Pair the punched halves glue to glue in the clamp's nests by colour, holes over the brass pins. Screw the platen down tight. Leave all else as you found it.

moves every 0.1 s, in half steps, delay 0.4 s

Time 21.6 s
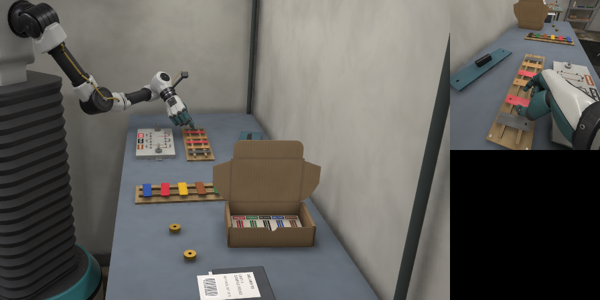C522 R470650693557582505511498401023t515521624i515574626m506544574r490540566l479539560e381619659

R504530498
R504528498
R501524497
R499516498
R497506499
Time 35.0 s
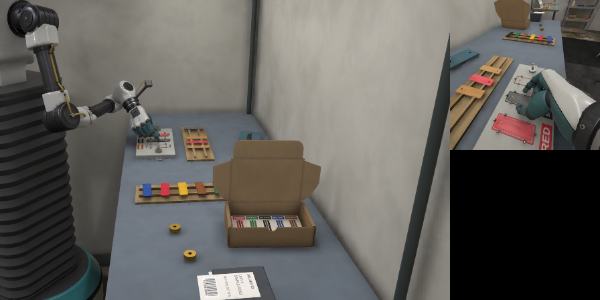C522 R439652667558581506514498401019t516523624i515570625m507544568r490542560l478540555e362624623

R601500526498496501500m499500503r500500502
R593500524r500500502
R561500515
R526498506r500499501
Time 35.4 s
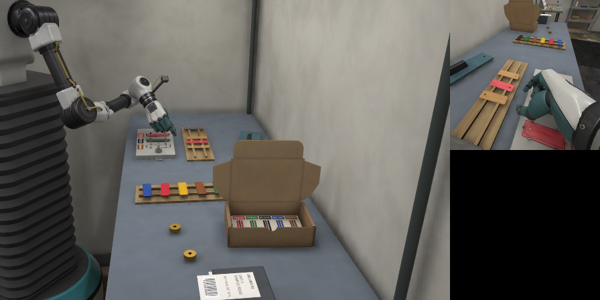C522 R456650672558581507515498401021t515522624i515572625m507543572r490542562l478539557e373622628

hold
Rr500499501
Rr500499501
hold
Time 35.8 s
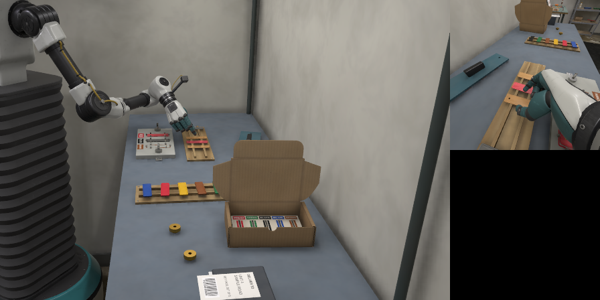C522 R472651677557582507516497401023t515520624i515573625m506543574r490542564l479539559e383618639

hold
R502510499
R506522499
R506528499503500501500
R502526499
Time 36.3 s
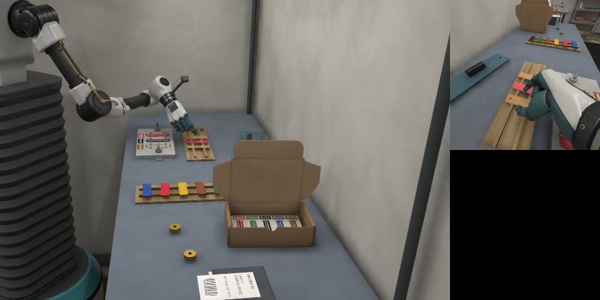C522 R472651677557582507516497401023t515520624i515573625m506543574r490540566l479539559e384618640

R499520498
R496514497
R496506497
hold
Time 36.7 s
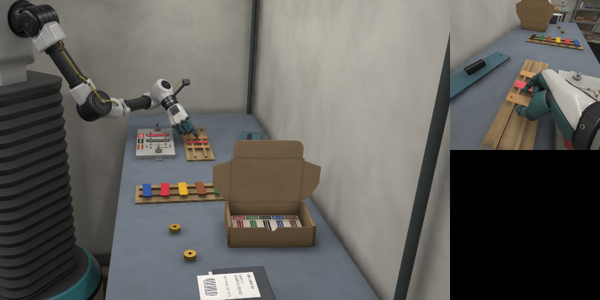C522 R474655677557582508517498401023t515520624i515573625m506543574r490540566l479539559e383618641

R498502496t499499501
Rt498504501i500494500
Rt498510500i500488500
Rt499501500i500498500
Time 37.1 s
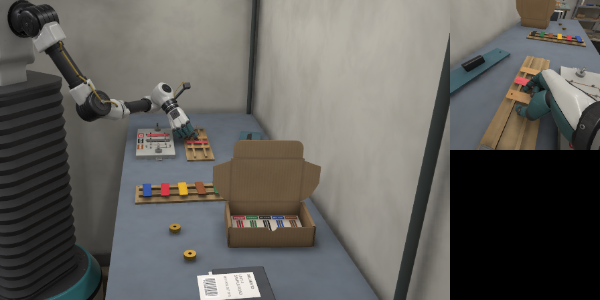C522 R474658677557582508517498401022t516521624i515573625m506543574r490540566l479539559e383619642

Rt499508498i501494498m500500499r500500499l500500499
Rt499511498i501491498m500500497r500500497l500500497
Rt499511498i501491498l501500497
Rm500500497r500500497
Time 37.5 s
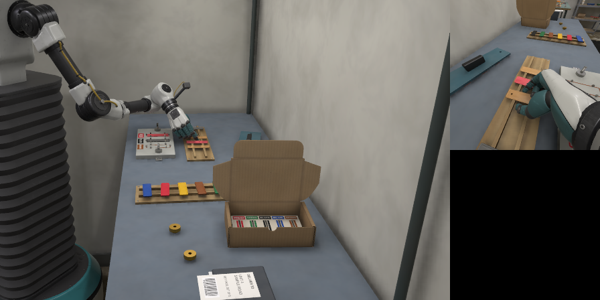C522 R474658678557582509517499401014t517525625i515566626m506543574r490540566l479539559e383619642

Rm500500497r500500497l501501498
Rm500500497l500500498
Rm500500497r500500497l500500498
Rm500500497r500501497l500500498
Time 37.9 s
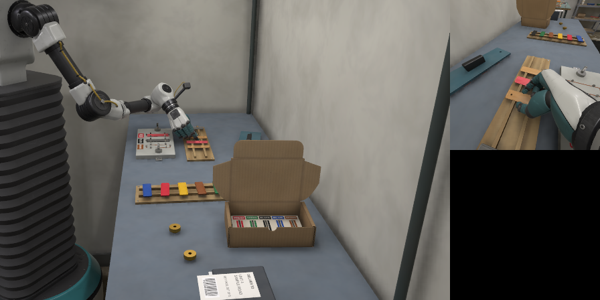C522 R474658677557582509517499401011t517527624i516564625m506543570r490540562l479539556e383619642

hold
R492492493t498507498i500495498m500500497r500501498l500501498
R485474490i500495499m500501498r500501499
R470464478t499504499i500497499m500501499r499502499l500501499
R447468461499502498500m500501502r500501501l500500501
R424484446t501503500r500500502l500500502
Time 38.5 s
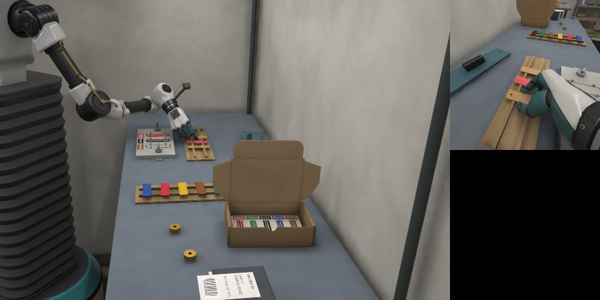C522 R474658677557582509517499401011t517527624i516564625m506543566r490541558l479540553e383619642

R416492439m500500503
R414496435500502500500
R417496436
R418498438501504497500
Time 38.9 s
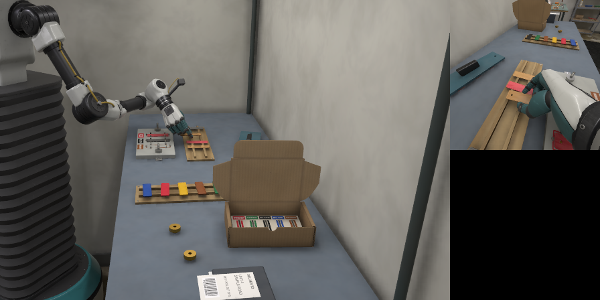C522 R467653672557582508516498401012t515528624i515565625m506544565r490542558l478540553e382619634

R419498440
R435498453
R464496472
R487498489
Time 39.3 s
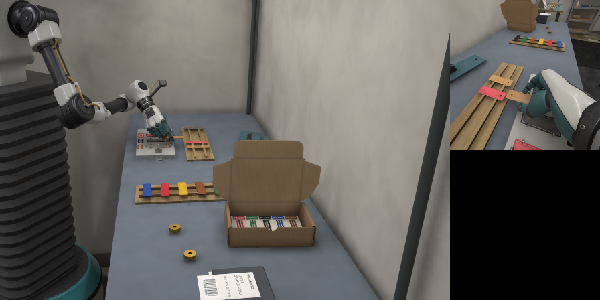C522 R450652660558581507515498401012t516528624i515565625m506544567r490541559l478540554e375616615

hold
hold
hold
hold
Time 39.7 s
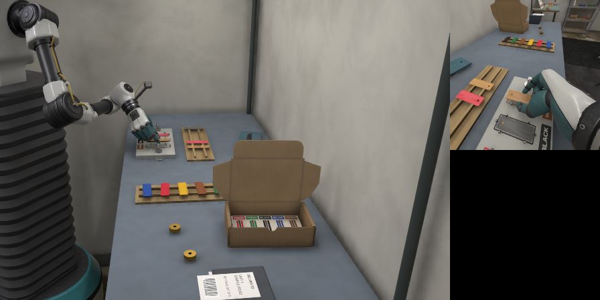C522 R440652652559581507514498401012t516528624i515565625m506544567r490541559l478540554e369612602

hold
R497506499500502500500
R497516499500504500500
R496518497
R496514497t500503500i500497500r500500501
R496508497t500501500i500499500r500500501
